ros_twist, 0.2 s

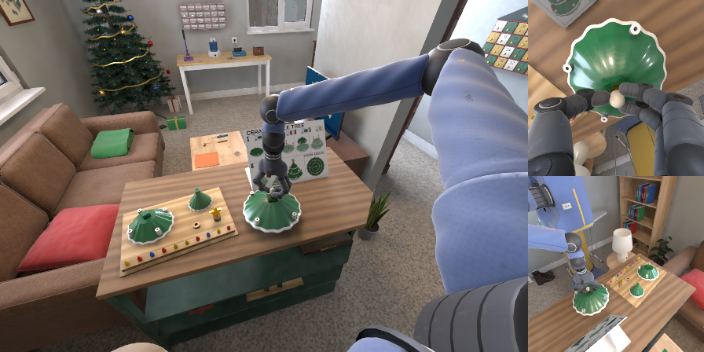R 717 -314 140, -1 0 -100, -68 -73 0, 10, tips 0 -19 158, 15 13 160, -15 14 160. Camera 135 -40 780, 70 -29 -65, -38 -92 0

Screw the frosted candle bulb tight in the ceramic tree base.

twist: {linear: {x: 0.003, y: 0.000, z: -0.004}, angular: {x: -0.01, y: 0.00, z: -1.83}}
gripper: {position: 0.000}
thumb: {thumb_x: 0.000, thumb_y: 0.000, thumb_z: 0.000}
index: {index_x: 0.000, index_y: 0.000, index_z: 0.000}
middle: {middle_x: 0.000, middle_y: 0.000, middle_z: 0.000}
